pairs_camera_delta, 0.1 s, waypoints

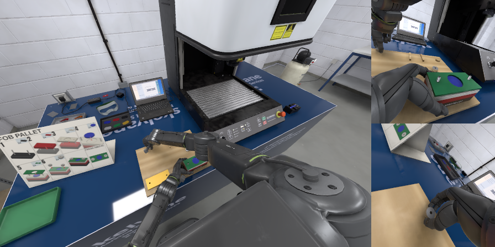R -236 153 807, -1 68 73, -78 -46 42, 24, tips 13 21 105, 20 57 105, 5 58 105, -9 34 55, -18 32 50. L 15 242 704, 75 11 65, 44 66 -62, 72, tips 13 3 104, 20 -82 106, 5 -82 105, -8 -34 56, -18 -33 50. Base. Head -26 47. Camera 723, 0 -68 -73

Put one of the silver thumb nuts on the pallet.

R: position x=+0 y=+0 z=-1 rotation rx=-0.2 ry=+0.4 rz=-0.1 grip=-5 thumb thumb_x=+0 thumb_y=+5 thumb_z=-1 index index_x=+0 index_y=-4 index_z=+0 middle middle_x=+0 middle_y=-2 middle_z=+0 ring ring_x=+1 ring_y=+0 ring_z=-1 little little_x=+0 little_y=+0 little_z=+0 | L: position x=+0 y=+0 z=+0 thumb thumb_x=+0 thumb_y=+0 thumb_z=+0 index index_x=+0 index_y=+0 index_z=+0 middle middle_x=+0 middle_y=+0 middle_z=+0 ring ring_x=+0 ring_y=+0 ring_z=+1 little little_x=+1 little_y=+0 little_z=+0 | base forward=+0 left=+0 turn_left=+0.0 | head pan=-0.2 tilt=-0.5
